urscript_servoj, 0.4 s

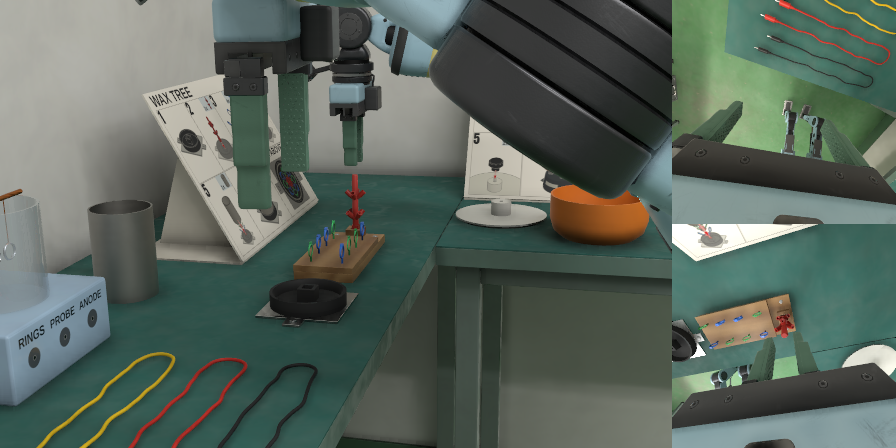R joints 139 67 -93 71 92 -103 9, 533 -555 149, 0 0 -100, -9 -100 0, 26. L joints 161 48 -95 100 119 -108 55, 459 259 292, 0 0 -100, 0 -100 0, 110. Torso joints 311. Base. Camera 309 859 416, 17 -95 -26, -98 -17 -2
servoj([2.4326, 1.1649, -1.6243, 1.2333, 1.6083, -1.8011, 0.1641]) # right
rq_move(194) # right
servoj([2.8056, 0.8453, -1.6534, 1.7452, 2.0835, -1.8871, 0.9656]) # left
rq_move(0) # left
set_torso([0.311])
set_base([0.000, 0.000, 0.0000])

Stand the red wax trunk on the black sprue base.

servoj([2.4254, 1.1663, -1.6240, 1.2263, 1.6020, -1.7894, 0.1572]) # right
